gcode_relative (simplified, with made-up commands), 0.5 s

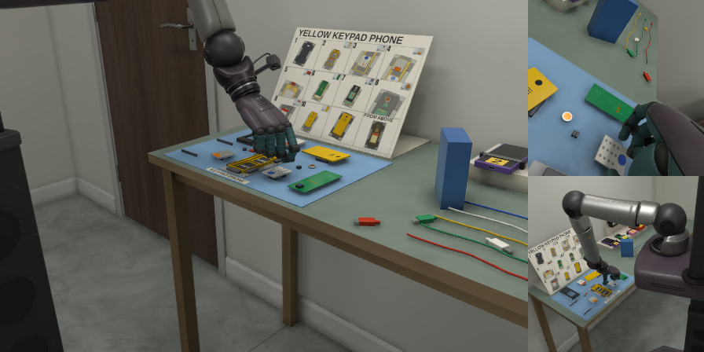R 409 -200 27, 6 -2 -100, -38 -92 0, 22, tips 16 21 106, 17 73 107, 6 44 73, -10 40 65, -22 39 59. Base. Camera -418 -607 366, 82 43 -37, 46 -89 -2

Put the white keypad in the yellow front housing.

G91 G1 X-1.7 Y-2.1 Z-1.2 A0.3 B-0.1 C-0.4 S25.0
M100 (thumb) 0.4 -0.5 -0.5
M100 (index) 0.5 1.5 -0.5
M100 (middle) 0.0 0.0 0.8
M100 (ring) 0.8 0.0 0.5
M100 (little) 0.9 0.8 0.6
